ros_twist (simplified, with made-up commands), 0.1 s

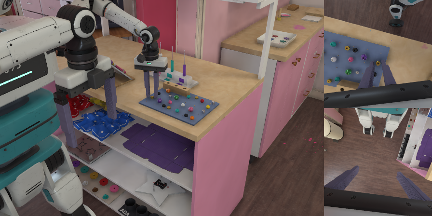R 371 37 235, 0 0 -100, 0 100 0, 128. L 179 554 30, 0 0 -100, -95 -31 0, 24. Base. Camera 853 -380 665, -47 71 -52, 84 55 -1

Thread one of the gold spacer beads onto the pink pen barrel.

right_twist: {linear: {x: 0.000, y: 0.000, z: 0.000}, angular: {x: 0.00, y: 0.00, z: 0.00}}
right_gripper: {position: 0.128}
left_twist: {linear: {x: -0.002, y: 0.002, z: -0.008}, angular: {x: 0.00, y: 0.00, z: 0.00}}
left_gripper: {position: 0.024}
cmd_vel: {linear: {x: 0.000, y: 0.000}, angular: {z: 0.00}}
